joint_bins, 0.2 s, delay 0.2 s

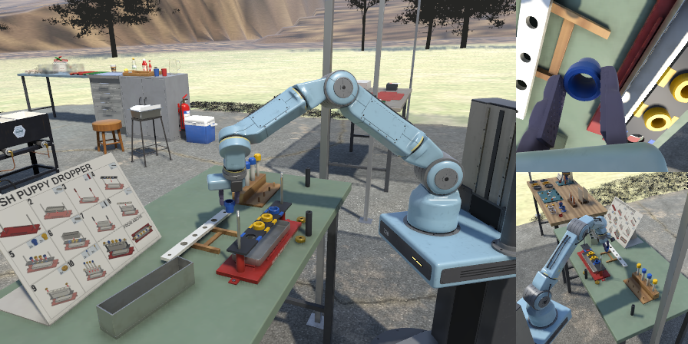R joints 13 47 21 75 -55 77 -95, 675 -67 131, 0 -26 -97, -100 -1 0, 33. Torso joints 515. Camera 798 1012 596, -17 -93 -33, -98 19 -2

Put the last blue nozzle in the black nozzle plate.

113 125 128 133 130 132 147 88 128
